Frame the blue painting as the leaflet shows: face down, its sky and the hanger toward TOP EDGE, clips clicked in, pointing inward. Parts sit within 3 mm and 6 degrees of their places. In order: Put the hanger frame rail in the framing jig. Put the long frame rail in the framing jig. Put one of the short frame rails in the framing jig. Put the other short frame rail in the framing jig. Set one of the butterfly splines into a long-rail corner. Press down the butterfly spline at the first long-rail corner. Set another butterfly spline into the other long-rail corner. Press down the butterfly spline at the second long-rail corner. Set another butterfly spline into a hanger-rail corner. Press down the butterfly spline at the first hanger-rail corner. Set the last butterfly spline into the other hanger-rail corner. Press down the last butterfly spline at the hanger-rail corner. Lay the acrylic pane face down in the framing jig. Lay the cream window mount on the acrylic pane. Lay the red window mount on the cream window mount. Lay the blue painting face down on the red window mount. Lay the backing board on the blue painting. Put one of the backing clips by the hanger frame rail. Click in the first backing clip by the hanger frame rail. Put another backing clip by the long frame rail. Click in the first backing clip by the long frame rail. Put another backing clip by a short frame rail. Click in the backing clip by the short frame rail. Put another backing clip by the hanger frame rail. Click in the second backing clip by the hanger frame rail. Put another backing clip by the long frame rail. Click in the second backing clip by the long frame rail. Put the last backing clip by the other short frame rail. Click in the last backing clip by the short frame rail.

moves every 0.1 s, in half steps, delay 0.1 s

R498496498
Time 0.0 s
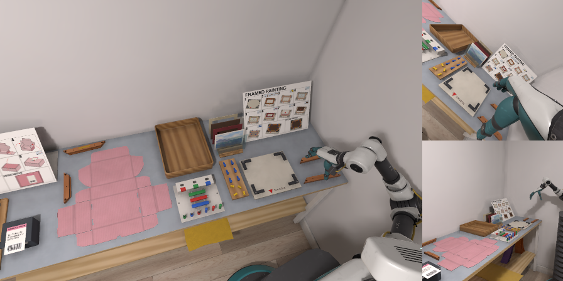C555 R629745387500600500454500589096t515488623i521606624m504606625r487607622l472604602e703737342

E509500
E533500
E566500
E599500
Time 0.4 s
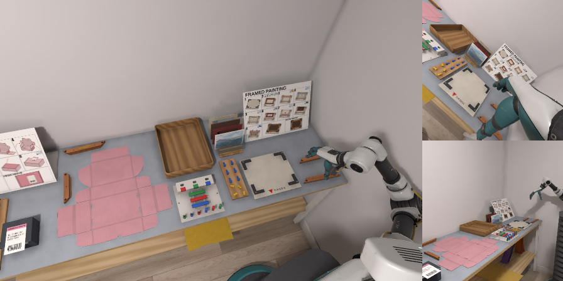C555 R629745387500600500454500589096t515488623i521606624m504606625r487607622l472604602e703737342

E621500
E631500
E626500
E605500
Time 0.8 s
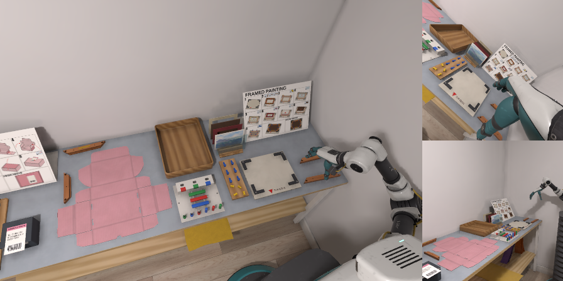C555 R629745387500600500454500589096t515488623i521606624m504606625r487607622l472604602e703737342

E573500
hold
hold
hold
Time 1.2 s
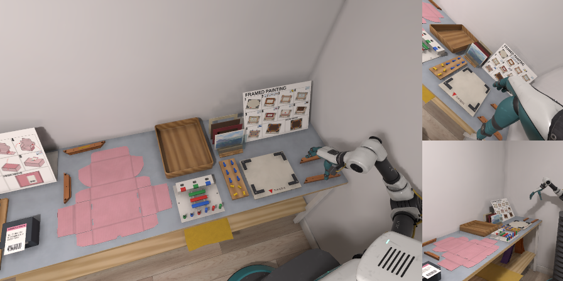C555 R629745387500600500454500589096t515488623i521606624m504606625r487607622l472604602e703737342

hold
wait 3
B501501501
B503504502
B506509504
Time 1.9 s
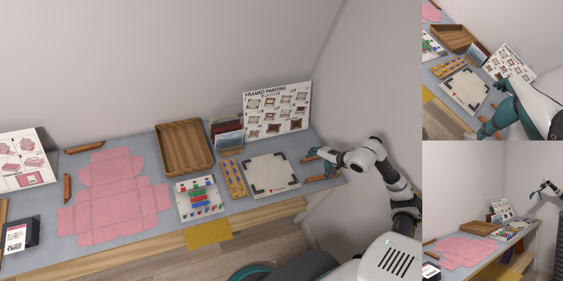C555 R628745387500600500454500589096t515488623i521606624m504606625r487607622l472604602e703737342

B510514507
B514518510
B517523513
B520528515
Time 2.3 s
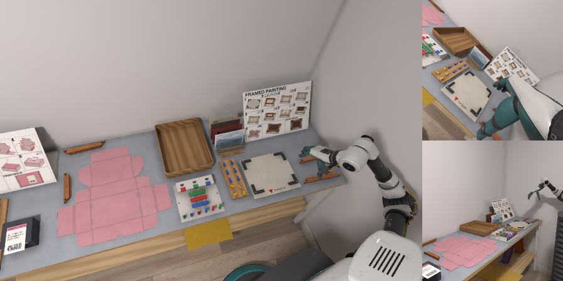C555 R619745388500600500452500588096t515488623i521606624m504606625r487607622l472604602e694737345

B523532517
B526535519
B528539522
B531544524
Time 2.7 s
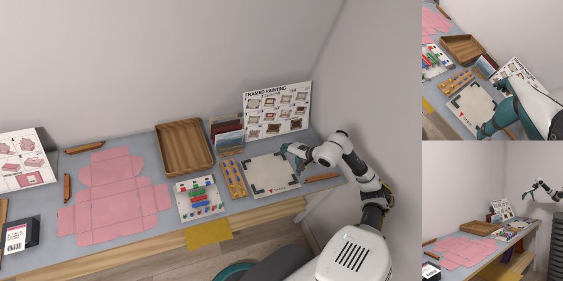C555 R596745391500600500448500585096t515488623i521606624m504606625r487607622l472604602e673737352

B533547525
B535549526
B536551528
B538554529
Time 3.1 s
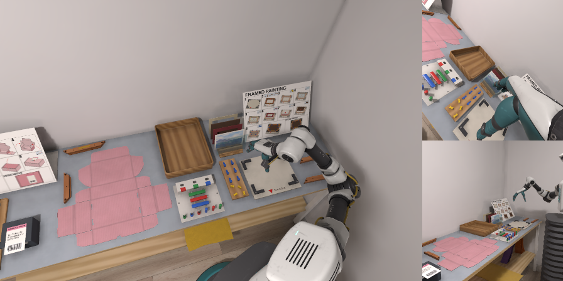C555 R561745393500600500441500581096t515488623i521606624m504606625r487607622l472604602e641737359

B540556530
B541557531
B541558531
B541559531
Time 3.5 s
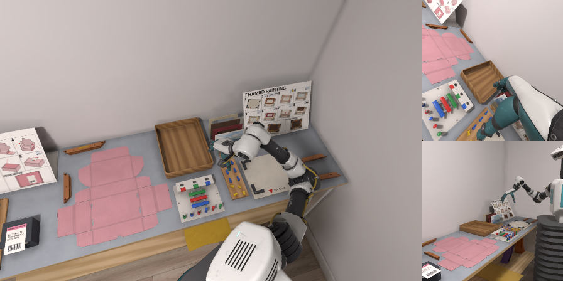C555 R520745391500600500434500575096t515488623i521606624m504606625r487607622l472604602e602737365

B542560532
B542560533
B541559532
B541558531
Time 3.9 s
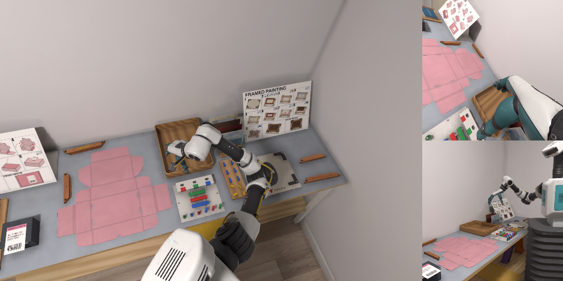C555 R475745386500600500427500568096t515488623i521606624m504606625r487607622l472604602e560737368

B540556530
B540556530
B538554529
B536551528
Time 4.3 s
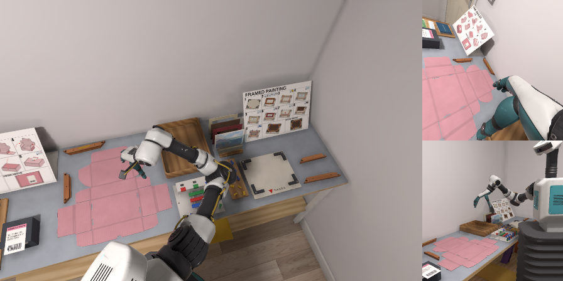C555 R433745376500600500421500561096t515488623i521606624m504606625r487607622l472604602e520737366

B534549527
B532545524
B530542522
B528538521
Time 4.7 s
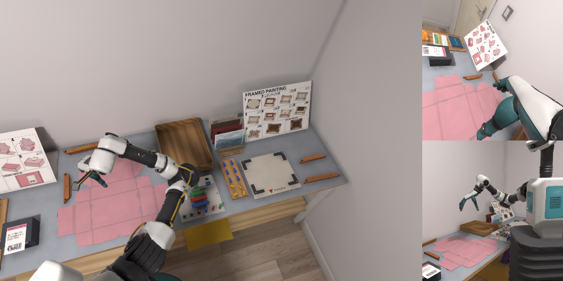C555 R398745365500600500416500555096t515488623i521606624m504606625r487607622l472604602e486737362

B525535519
B522530516
B519526514
B516522512
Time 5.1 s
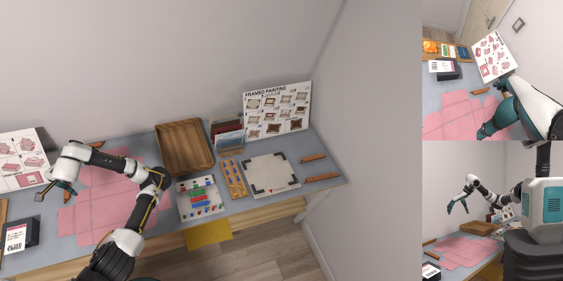C555 R373745355500600500413500550096t515488623i521606624m504606625r487607622l472604602e461737357

B512517510
B509513507
B506508504
hold
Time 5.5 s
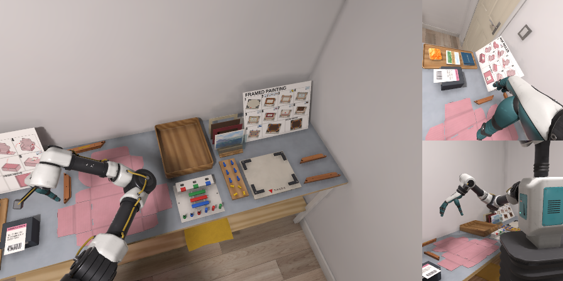C555 R361745349500600500412500547096t515488623i521606624m504606625r487607622l472604602e449736354

hold
hold
hold
hold
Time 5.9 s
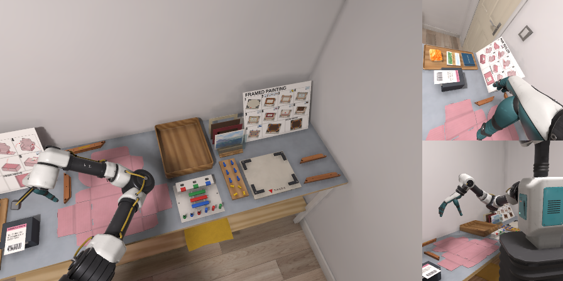C555 R360745349500600500412500547096t515488623i521606624m504606625r487607622l472604602e447736354

hold
hold
hold
hold
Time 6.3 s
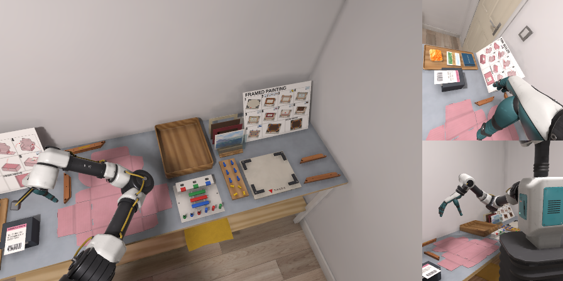C555 R360745348500600500412500547096t515488623i521606624m504606625r487607622l472604602e447737354

E498500
E485500
E458499
E425497
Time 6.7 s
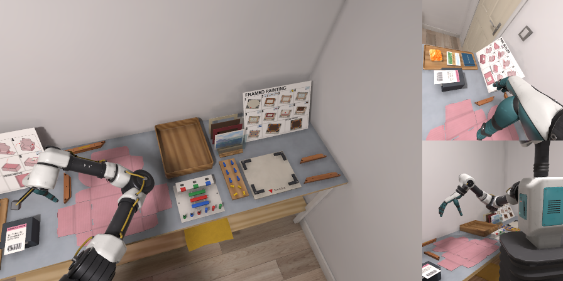C555 R360745348500600500412500547096t515488623i521606624m504606625r487607622l472604602e447737354

E394496
R499496496 E374495
E368495
E377495
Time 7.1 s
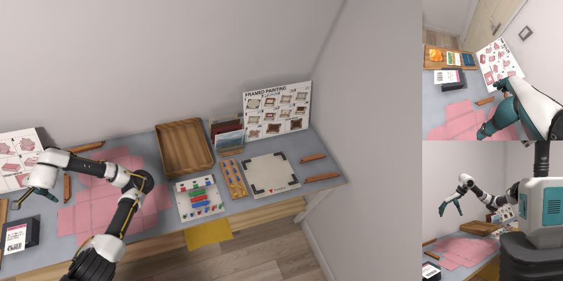C555 R360745348500600500412500547096t515488623i521606624m504606625r487607622l472604602e447737354

E400496
E435498
hold
hold
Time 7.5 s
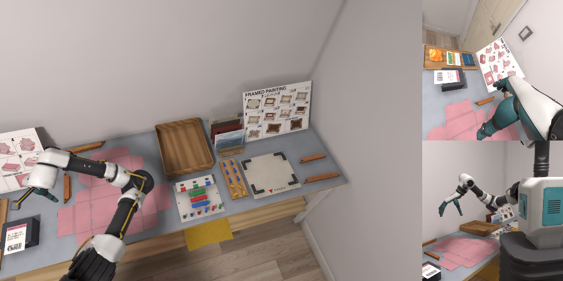C555 R360745348500600500412500547096t515488623i521606624m504606625r487607622l472604602e447737354

hold
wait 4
Rm500497500
Ri498500500m500480498r500487501l500497502
Ri496500500m501453483r500460494l502476507
